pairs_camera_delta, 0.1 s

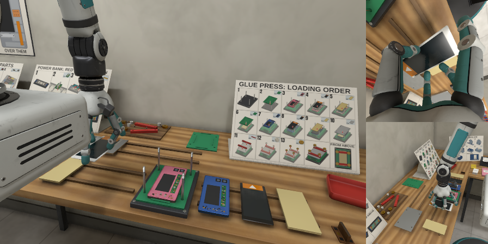R -238 58 582, -5 94 32, -97 -12 20, 60, tips 0 -37 147, 90 -29 145, 22 32 147, -22 32 147, -89 -29 145. Base. Camera 361, 4 -95 -32

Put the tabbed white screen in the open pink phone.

position x=+43 y=-23 z=-18 rotation rx=-0.4 ry=+0.0 rz=-0.1 grip=-15 thumb thumb_x=+0 thumb_y=+9 thumb_z=-3 index index_x=-1 index_y=+0 index_z=+0 middle middle_x=-4 middle_y=-7 middle_z=-2 ring ring_x=+4 ring_y=-7 ring_z=-2 little little_x=+0 little_y=+0 little_z=+0
